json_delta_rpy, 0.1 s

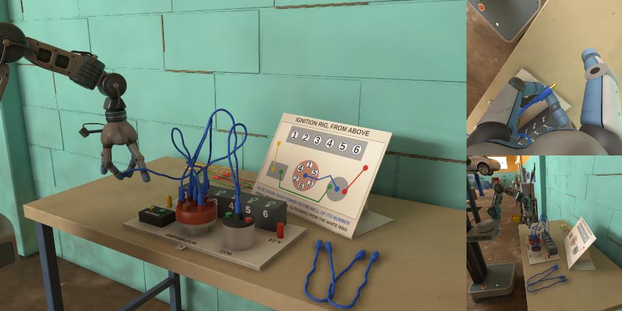R 524 25 124, 1 -6 -100, 100 7 1, 10, tips 0 -13 156, 98 0 155, 0 16 157, -98 0 155. Base. Camera -203 -1076 529, 71 65 -27, 67 -74 -2

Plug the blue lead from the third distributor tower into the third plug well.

{"arm": {"position": {"x": -6.8, "y": -4.2, "z": 17.7}, "rotation": {"roll": -0.4, "pitch": 0.1, "yaw": -0.9}, "grip": 0.00}}
